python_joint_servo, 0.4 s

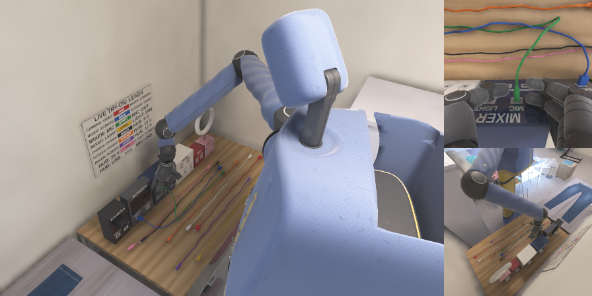R joints 82 66 -118 107 -53 -19 57, 625 -502 95, 12 -5 -99, 34 94 0, 28, tips 0 -26 159, 15 23 160, -15 25 160. Torso joints 914. Base. Camera 96 514 1234, 19 -76 -61, -96 -28 4
arm.servo_j([1.437, 1.151, -2.056, 1.866, -0.931, -0.336, 0.990])
arm.gripper.move(0.028)
arm.move_thumb(0.000, -0.026, 0.159)
arm.move_index(0.015, 0.023, 0.160)
arm.move_middle(-0.015, 0.025, 0.160)
torso.move(0.914)
base.move(0.000, 0.000, 0.000)

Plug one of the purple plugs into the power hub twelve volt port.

arm.servo_j([1.457, 1.244, -2.066, 1.940, -0.974, -0.351, 1.139])
arm.gripper.move(0.035)
arm.move_thumb(0.000, -0.029, 0.159)
arm.move_index(0.015, 0.028, 0.160)
arm.move_middle(-0.015, 0.028, 0.160)
